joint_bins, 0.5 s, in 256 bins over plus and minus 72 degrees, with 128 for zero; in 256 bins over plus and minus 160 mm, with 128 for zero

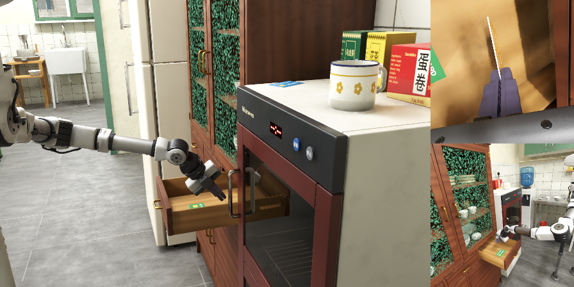R joints -37 71 103 92 124 42 68, 837 -203 65, 44 -43 -78, 56 -55 62, 1. Torso joints 630. Camera -181 -777 641, 82 48 -32, 49 -87 -3

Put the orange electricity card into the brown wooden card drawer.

128 128 128 127 128 128 129 58 128
